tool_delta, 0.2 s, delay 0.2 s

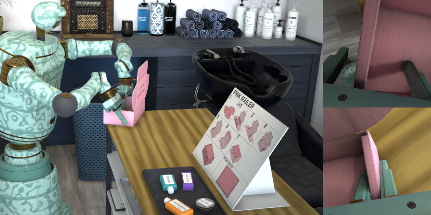R -132 718 1931, 56 82 -12, -19 -1 -98, 9. L -135 731 2122, 10 98 -14, -23 -12 -97, 88. Base. Camera 741, 1 32 95, 100 -4 0

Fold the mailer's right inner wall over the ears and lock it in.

R496500510499501501491 L500493487505499500476 B500500500
